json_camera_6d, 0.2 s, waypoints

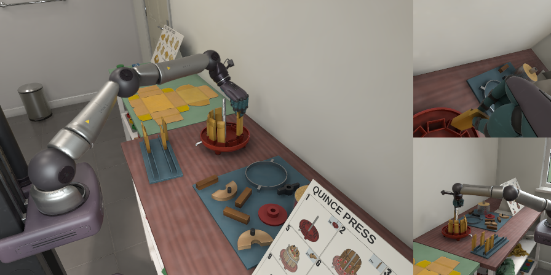R 131 -98 1218, 7 85 52, 81 25 -52, 0, tips 15 39 124, 16 57 125, 7 45 63, -10 43 56, -22 42 51. Base. Camera 736, -5 -85 -53
{"arm": {"position": [0.131, -0.098, 1.218], "rotation": [0.579, -0.461, 0.673, 0.813, 0.254, -0.524], "gripper": 0.000, "thumb": [0.015, 0.039, 0.124], "index": [0.016, 0.057, 0.125], "middle": [0.007, 0.045, 0.063], "ring": [-0.010, 0.043, 0.056], "little": [-0.022, 0.042, 0.051]}, "base": [0.000, 0.000, 0.000]}

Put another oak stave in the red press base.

{"arm": {"position": [0.129, -0.093, 1.221], "rotation": [0.576, -0.451, 0.682, 0.815, 0.246, -0.525], "gripper": 0.000, "thumb": [0.017, 0.052, 0.120], "index": [0.018, 0.044, 0.120], "middle": [0.007, 0.045, 0.063], "ring": [-0.010, 0.044, 0.055], "little": [-0.021, 0.041, 0.052]}, "base": [0.000, 0.000, 0.000]}
